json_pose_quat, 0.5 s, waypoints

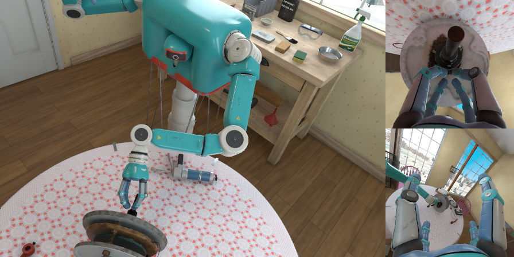R 380 -145 630, 31 95 -7, 91 -32 -27, 126, tips 0 -73 123, 72 0 123, 0 72 123, -72 0 123. L 594 363 181, 62 55 -57, -78 31 -55, 16, tips 0 15 122, 15 0 121, 0 -14 121, -15 0 121. Camera 856 741 986, -56 -43 -70, -70 70 13
{"right": {"position": [0.380, -0.145, 0.630], "rotation": [0.472, -0.646, -0.344, -0.492], "gripper": 0.126, "thumb": [0.000, -0.073, 0.123], "index": [0.072, 0.000, 0.123], "middle": [0.000, 0.072, 0.123], "ring": [-0.072, 0.000, 0.123]}, "left": {"position": [0.594, 0.363, 0.181], "rotation": [0.466, -0.588, 0.662, 0.001], "gripper": 0.016, "thumb": [0.000, 0.015, 0.122], "index": [0.015, 0.000, 0.121], "middle": [0.000, -0.014, 0.121], "ring": [-0.015, 0.000, 0.121]}}

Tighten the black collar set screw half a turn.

{"right": {"position": [0.379, -0.144, 0.630]}, "left": {"position": [0.596, 0.364, 0.173], "rotation": [0.466, -0.586, 0.663, 0.004], "gripper": 0.019, "thumb": [0.000, 0.017, 0.123], "index": [0.017, 0.000, 0.124], "middle": [0.000, -0.017, 0.123], "ring": [-0.017, 0.000, 0.123]}}
